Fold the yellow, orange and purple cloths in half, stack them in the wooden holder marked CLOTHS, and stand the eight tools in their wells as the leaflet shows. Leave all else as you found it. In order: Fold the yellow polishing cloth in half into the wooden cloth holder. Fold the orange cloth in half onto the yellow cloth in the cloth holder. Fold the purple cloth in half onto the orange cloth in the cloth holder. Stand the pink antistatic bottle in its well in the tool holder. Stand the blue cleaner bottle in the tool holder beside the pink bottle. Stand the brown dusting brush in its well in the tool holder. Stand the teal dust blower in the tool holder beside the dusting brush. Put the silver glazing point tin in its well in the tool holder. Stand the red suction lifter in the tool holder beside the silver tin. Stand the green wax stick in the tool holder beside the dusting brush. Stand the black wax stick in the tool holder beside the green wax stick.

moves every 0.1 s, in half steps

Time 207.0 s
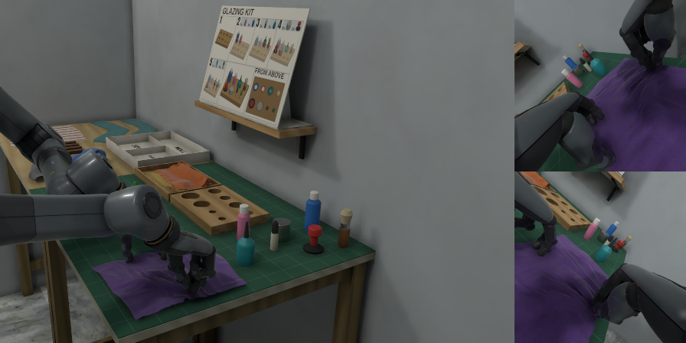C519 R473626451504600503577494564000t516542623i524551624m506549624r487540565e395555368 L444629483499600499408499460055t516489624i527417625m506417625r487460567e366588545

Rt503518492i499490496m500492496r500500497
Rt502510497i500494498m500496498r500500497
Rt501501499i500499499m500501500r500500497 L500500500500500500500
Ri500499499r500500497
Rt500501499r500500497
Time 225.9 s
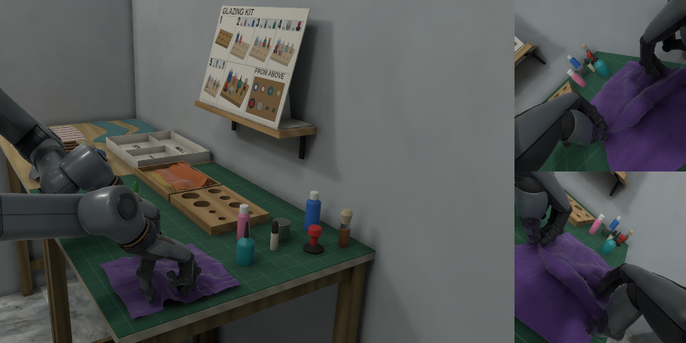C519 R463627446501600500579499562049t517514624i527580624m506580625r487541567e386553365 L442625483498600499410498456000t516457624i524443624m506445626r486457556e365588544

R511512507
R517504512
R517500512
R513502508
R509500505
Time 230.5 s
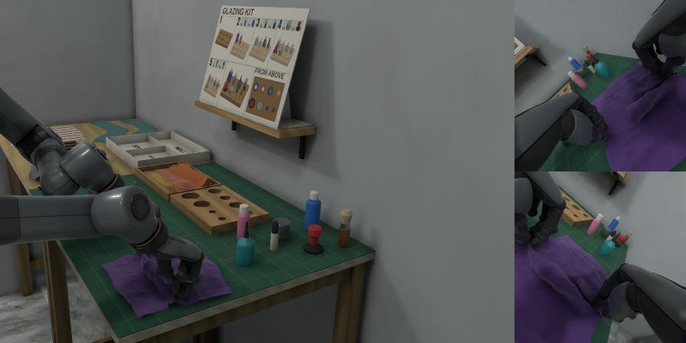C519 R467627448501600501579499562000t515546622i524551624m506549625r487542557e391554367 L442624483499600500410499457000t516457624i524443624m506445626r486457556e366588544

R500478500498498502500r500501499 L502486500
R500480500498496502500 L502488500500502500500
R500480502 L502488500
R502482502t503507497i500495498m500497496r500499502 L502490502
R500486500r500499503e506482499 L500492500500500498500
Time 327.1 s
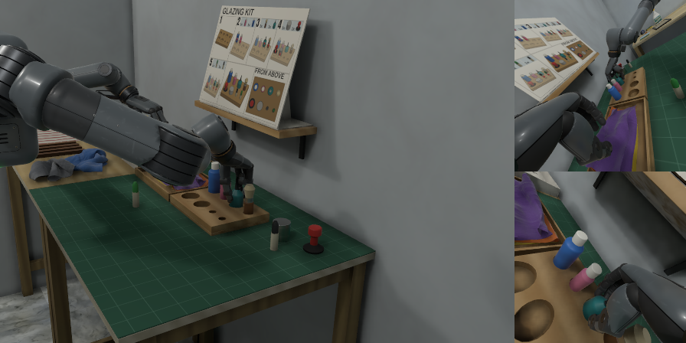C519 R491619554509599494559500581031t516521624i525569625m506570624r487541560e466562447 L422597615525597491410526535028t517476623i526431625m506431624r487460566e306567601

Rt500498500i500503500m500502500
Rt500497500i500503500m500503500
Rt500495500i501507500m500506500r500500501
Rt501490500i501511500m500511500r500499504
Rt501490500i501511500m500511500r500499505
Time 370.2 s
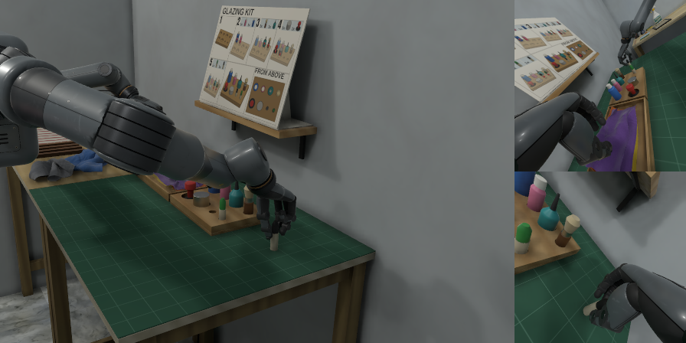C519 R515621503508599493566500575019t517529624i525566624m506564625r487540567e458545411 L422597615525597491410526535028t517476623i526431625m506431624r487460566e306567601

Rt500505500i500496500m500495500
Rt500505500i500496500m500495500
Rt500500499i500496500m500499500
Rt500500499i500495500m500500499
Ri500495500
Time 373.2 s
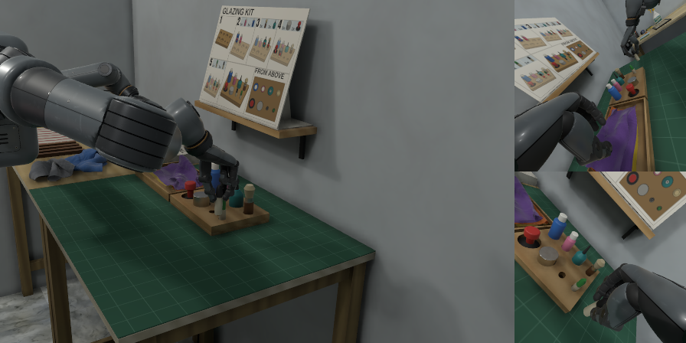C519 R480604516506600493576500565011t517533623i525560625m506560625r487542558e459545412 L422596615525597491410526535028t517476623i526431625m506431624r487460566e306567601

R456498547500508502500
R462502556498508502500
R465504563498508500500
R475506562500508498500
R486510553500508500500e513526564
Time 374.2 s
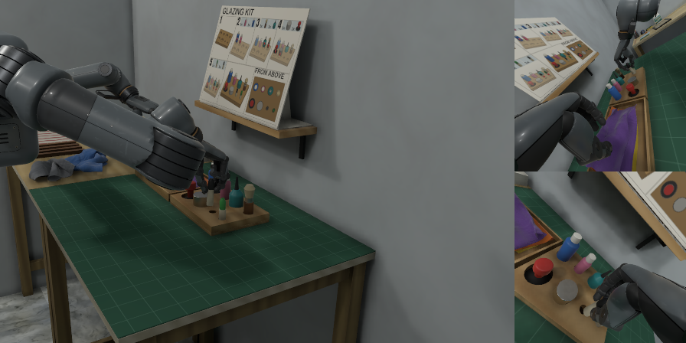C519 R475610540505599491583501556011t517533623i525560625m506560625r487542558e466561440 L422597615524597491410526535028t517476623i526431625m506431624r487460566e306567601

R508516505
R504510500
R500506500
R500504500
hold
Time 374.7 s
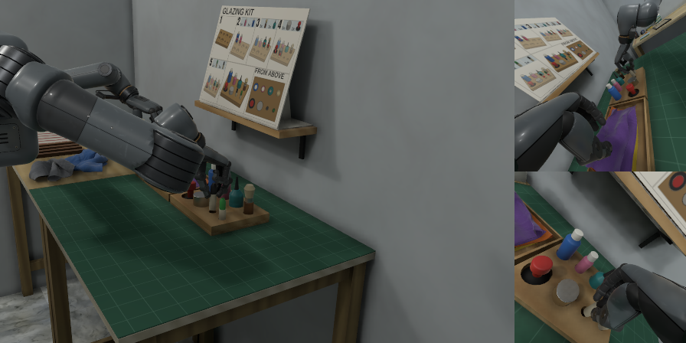C519 R476613541505600491583501556011t516533623i525560624m506560624r487542558e465562440 L422597615525597491410526535028t517476623i526431625m506431624r487460566e306567601

hold
hold
R498500500504502496500
R498502500509500495500
R498502500507500495500
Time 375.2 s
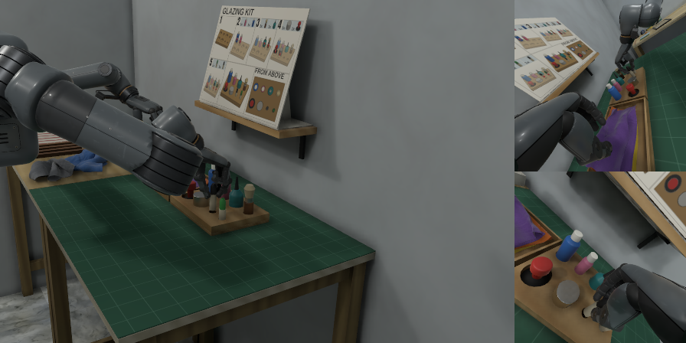C519 R476614541507600495583496556011t516533623i525560624m506560624r487542558e465563439 L422597615525597491410526535028t517476623i526431625m506431624r487460566e306567601

R498504500504500496500
hold
R500502500
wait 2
R500502498
R500504498
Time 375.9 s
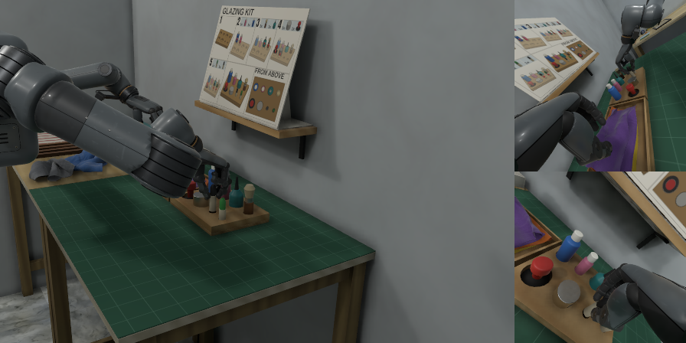C519 R476614541508600497583495556011t516533623i525560624m506560624r487542558e464564439 L422597615525597491410526535028t517476623i526431625m506431624r487460566e306567601

R500504498
R500506498
R500508500
R500510500
R500512500t501505499i500498499m500495498
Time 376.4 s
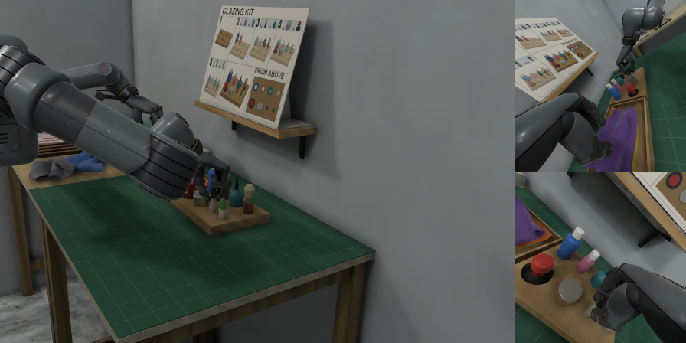C519 R476616541508600496583495556011t516533623i525560624m506560624r487542558e464564438 L422597615525597491410526535028t517476623i526431625m506431624r487460566e306567601

R500514500
R500514500e500500502
R500512500e502498500
R500508500
R498506500
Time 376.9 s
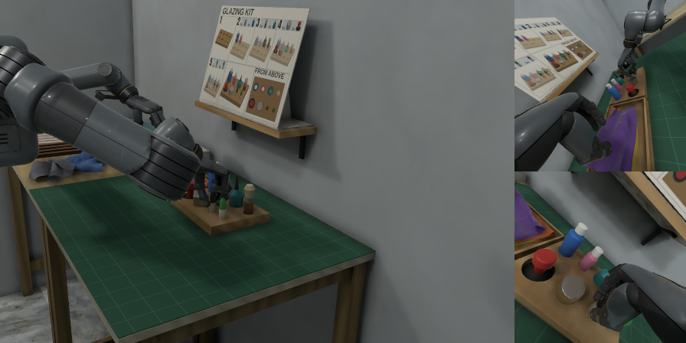C519 R476619541509600497583495556011t517532623i525559624m506560624r487542558e464565439 L422597615525597491410526535028t517476623i526431625m506431624r487460566e306567601

hold
hold
Rt500505499i500499500m500497499
R498504498t500502500m500499500
Rt500499500i500501500m500501500
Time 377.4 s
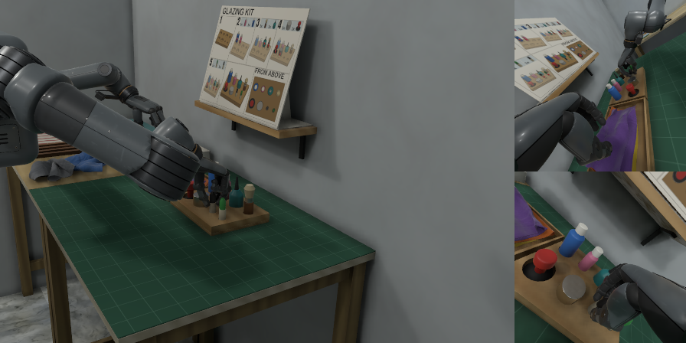C519 R476619541509600497583495556011t517532624i525559624m506560624r487542558e464565439 L422597615525597491410526535028t517476623i526431625m506431624r487460566e306567601

R496506496t500498500i500501500m500501500
Rt500498500i500502500m500502500
R498500498t500497500i500503500m500502500
R498490500t500495500i501506500m500506500r500499501
R500480500t500493500i501508500m500508500r500499504
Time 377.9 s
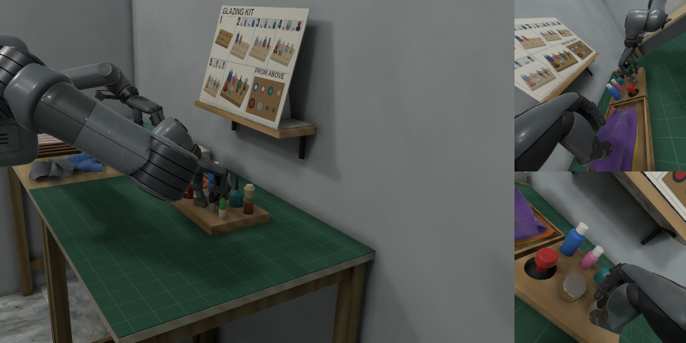C519 R475619541508600497583495556021t517527624i525564624m506565624r487542559e464565438 L422597615525597491410526535028t517476623i526431625m506431624r487460566e306567601

R500470500i501507500r500498506
R500464500r500499505
R500460500r500499504
R500460498m500501500
R496460496r500500502
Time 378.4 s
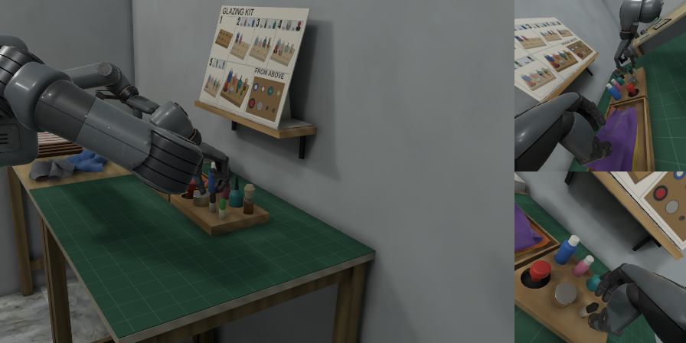C519 R475609540508600497583495556030t517523624i526570624m506570624r487540566e465562438 L422597615525597491410526535028t517476623i526431625m506431624r487460566e306567601

R495462493500498502500
R495468493e507478495
R496478496498498502500
R498488498
hold
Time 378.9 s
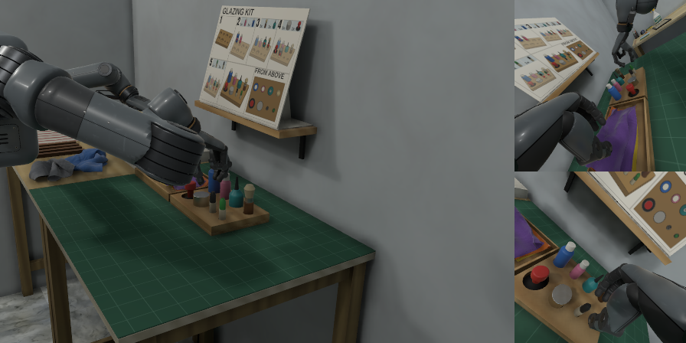C519 R474602539507600496582496557031t517523624i526570624m506571624r487540567e466558437 L422597615525597491410526535028t517476623i526431625m506431624r487460566e306567601

hold
hold
hold
hold
hold
hold
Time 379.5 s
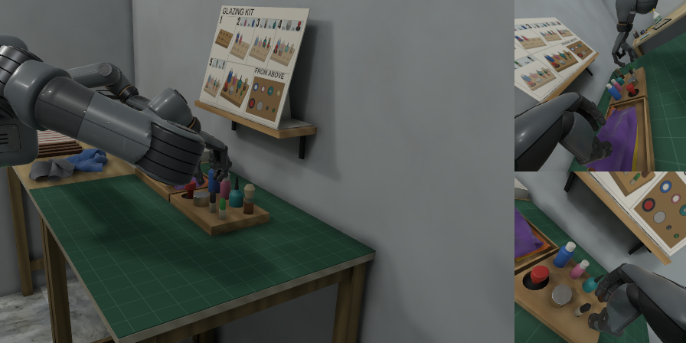C519 R474602539507600496582496557031t517523624i526570624m506571624r487540567e466558437 L422597615525597491410526535028t517476623i526431625m506431624r487460566e306567601

hold
hold
R498492496502498502500t500498500i500503500m500502500 L496494498500500502500t500503500i500497500m500497500
R499484492502496502500t500492500i501509500m500508500 L492486495500496504500t500508500i501491500m500491500
R502468484502492502500t500487500i501514500m500513500 L487474491501492506500t500514500i501486500m500486500
R503456476502488504500t500483500i502517500m500517500 L481464488503490508500t500517500i502483500m500483500
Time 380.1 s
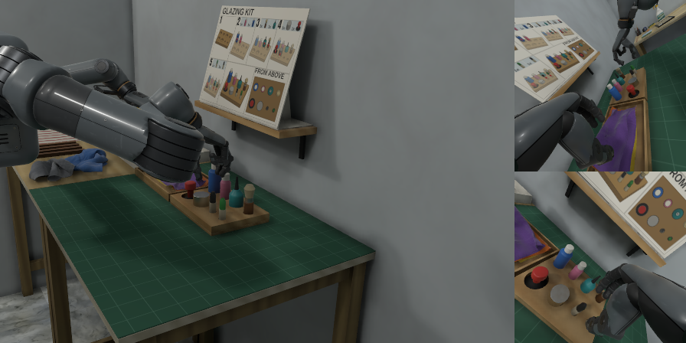C519 R474597537506600497579497561050t517514624i527581624m506580624r487540567e466555434 L420593614521597492408523531048t517485623i527420625m506420624r487460566e305565602

R501454470502484504500t500482500i502517500m500517500 L477462485505490511500t500518500i502482500m500482500
R504456464502482504500m500512500 L475462485505490511500t500513500
R507460458502480504500 L475466485503490510500
R507462456502480504500 L475466485503490510500
R507464453502480502500 L475468485503490510500
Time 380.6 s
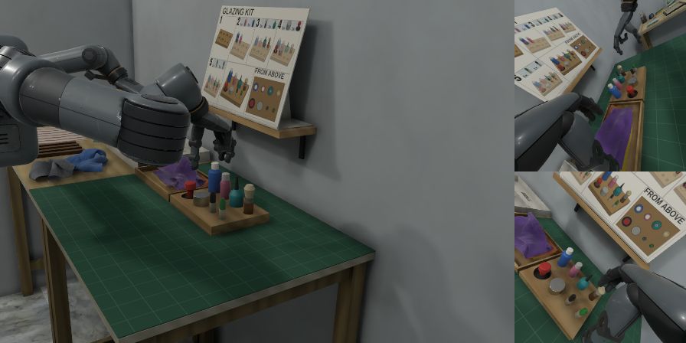C519 R476586526502600499567499574079t517499624i528595624m506595624r487540567e463544419 L413583610512599498403512523079t517501623i528405625m506405624r487460566e299557602

R508466449500478502500 L475470485501490510500
R508470447500478504500 L478474483501492510500
R510472445502478504500 L477476485501492510500
R513476439500476502500 L479476488501492508500
R511480437500476502500 L479480486501492506500
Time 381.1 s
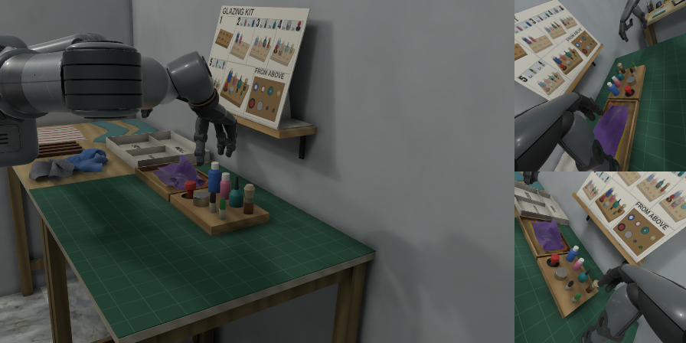C519 R478579511501600500549500587080t517499624i528595624m506595624r487540567e451524402 L407576606504600499401504514079t517501623i528405625m506405624r487460566e295552601

R511484437500478502500 L479484488501494506500
R510488443500480502500 L481488490501496506500
R511492459500484500500 L487492492500496504500
R507498473500490500500 L494496495500498502500
R504500486 L498498498
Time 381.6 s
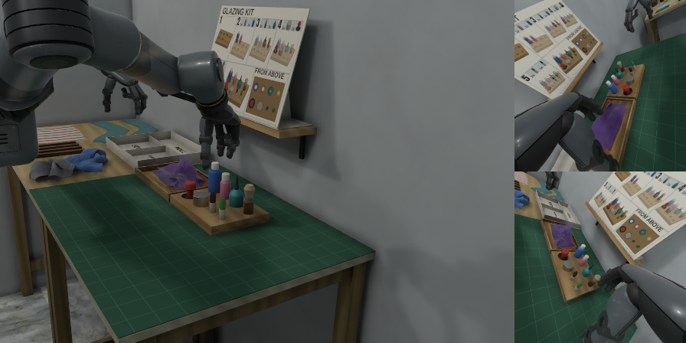C519 R481576499500600500536500593080t517499624i528595624m506595624r487540567e438508397 L403574604501600500401501511079t517501623i528405625m506405624r487460566e293551600

hold
R500500500
hold
hold
hold
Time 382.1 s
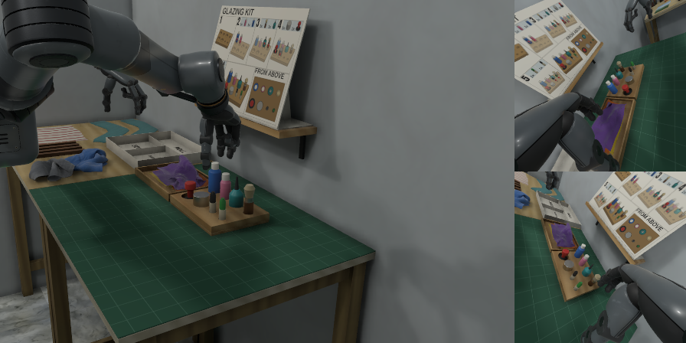C519 R481576499500600500536500593080t517499624i528595624m506595624r487540567e438507397 L403574604500600500401500511079t517501623i528405625m506405624r487460566e293551600

hold
hold
hold
hold
hold
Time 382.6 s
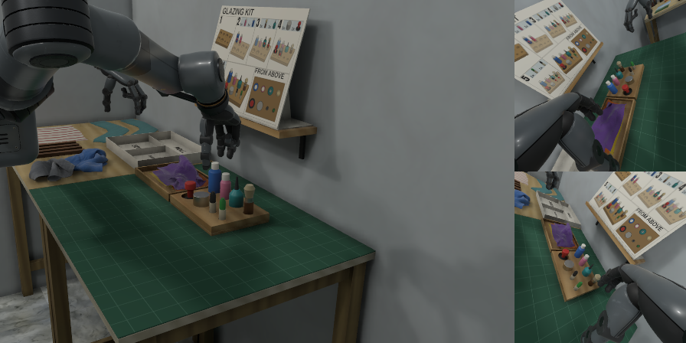C519 R481576499500600500536500593080t517499624i528595624m506595624r487540567e438507397 L403574604500600500401500511079t517501623i528405625m506405624r487460566e293551600

done
